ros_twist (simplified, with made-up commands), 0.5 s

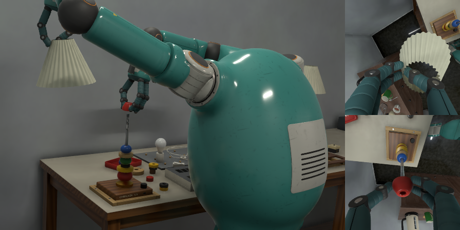R 370 145 298, 0 33 -94, -100 0 0, 34, tips 0 -27 145, 12 24 146, -12 25 147. L 391 424 502, 13 17 -98, -61 -76 -22, 0, tips 0 9 145, 12 -6 146, -12 -6 146. Base. Camera -885 1181 601, 70 -69 -19, -69 -72 7

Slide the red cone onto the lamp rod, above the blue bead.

right_twist: {linear: {x: -0.001, y: 0.001, z: -0.012}, angular: {x: 0.00, y: 0.00, z: 0.00}}
right_gripper: {position: 0.020}
right_thumb: {thumb_x: 0.000, thumb_y: 0.000, thumb_z: 0.000}
right_index: {index_x: 0.000, index_y: 0.000, index_z: 0.000}
right_middle: {middle_x: 0.000, middle_y: 0.000, middle_z: 0.000}
left_twist: {linear: {x: 0.000, y: 0.000, z: 0.000}, angular: {x: 0.00, y: 0.00, z: 0.00}}
left_gripper: {position: 0.000}
left_thumb: {thumb_x: 0.000, thumb_y: 0.000, thumb_z: 0.000}
left_index: {index_x: 0.000, index_y: 0.000, index_z: 0.000}
left_middle: {middle_x: 0.000, middle_y: 0.000, middle_z: 0.000}
cmd_vel: {linear: {x: 0.000, y: 0.000}, angular: {z: 0.000}}
